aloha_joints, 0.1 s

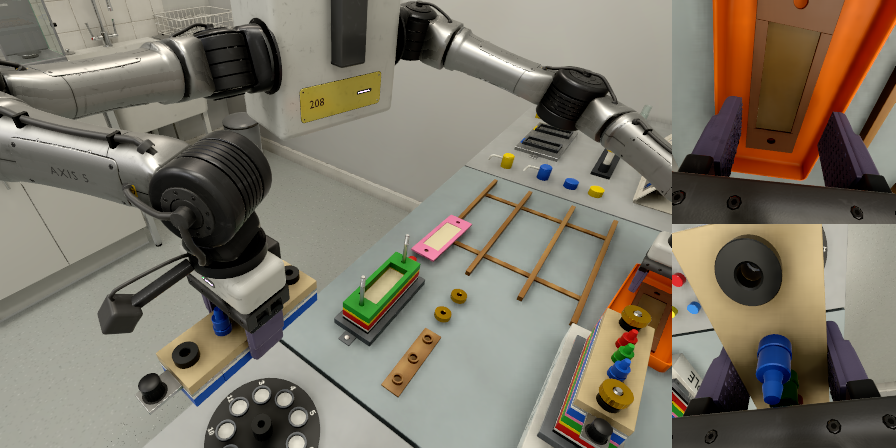R joints 109 71 -109 109 96 -87 -67, 464 -405 1079, 0 0 -100, -97 -26 0, 56. L joints 77 23 -88 46 83 -79 -57, 694 260 905, 0 0 -100, -98 -17 0, 63. Torso joints 367. Base. Camera 733 -476 1418, -64 46 -62, 58 81 0
[1.338, 0.407, -1.536, 0.796, 1.454, -1.378, -1.000, 0.67, 1.911, 1.231, -1.909, 1.906, 1.669, -1.520, -1.178, 0.59, 0.367, 0.000, 0.000, 0.000]

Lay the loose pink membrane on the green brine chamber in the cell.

[1.345, 0.498, -1.531, 1.022, 1.443, -1.408, -0.867, 0.70, 1.914, 1.231, -1.907, 1.905, 1.670, -1.525, -1.178, 0.49, 0.367, 0.000, 0.000, 0.000]
